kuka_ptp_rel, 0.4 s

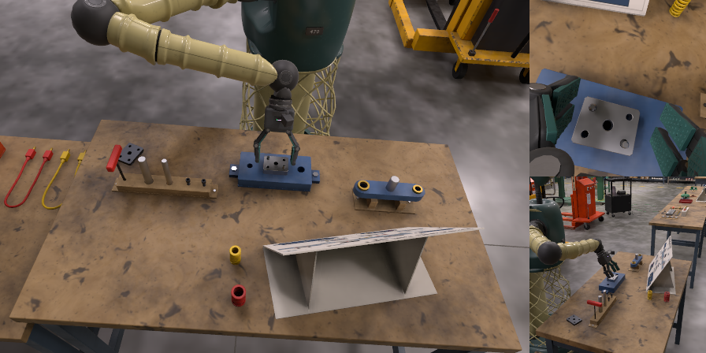R joints 100 54 69 136 51 81 100, 628 -186 951, 54 -10 -83, -18 -98 0, 90. Torso joints 664. Camera 1292 -349 1744, -60 12 -79, 13 99 6

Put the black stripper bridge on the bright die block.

PTP_REL {A1 3.78, A2 12.45, A3 0.14, A4 3.15, A5 3.24, A6 -0.17, A7 -6.65}
GRIP(82.0)
